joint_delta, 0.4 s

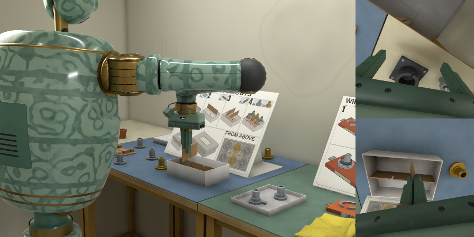R joints 100 66 -104 136 110 -97 98, 350 -259 93, 0 -1 -100, -4 100 -1, 2. L joints 104 68 -106 109 117 -94 70, 452 353 96, 0 -1 -100, -1 100 -1, 110. Torso joints 297. Base. Camera -888 -965 471, 84 50 -19, 51 -86 0

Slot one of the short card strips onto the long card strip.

R484496497494479511495498 B500500500
